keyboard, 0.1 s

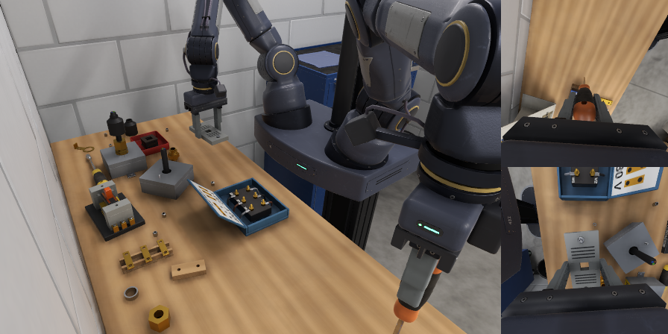R -122 434 889, 0 100 0, -78 0 -62, 56. L 172 281 233, 0 100 0, 67 0 74, 32. Base. Camera 1425, 0 53 85, 100 0 0

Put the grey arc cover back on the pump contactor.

R> a17 r4 s16 x9 L> x32
